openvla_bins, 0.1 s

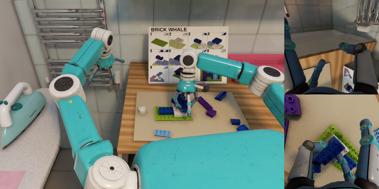R 187 49 983, 2 90 44, -100 2 -1, 27, tips 0 -19 123, 77 0 121, 0 21 123, -76 0 122. L -164 -102 1064, -4 56 83, -66 -64 40, 46, tips 0 30 123, 96 0 108, 0 -30 123, -96 0 109. Base. Camera 667, -1 -82 -58

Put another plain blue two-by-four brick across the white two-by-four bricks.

128 129 128 129 127 128 24 128 128 128 128 128 128 128 128 128 128 128 128 128 128 128 128 128 128 93 128 128 128 128 128 128 128 128 128 128 128 128 128 128 128
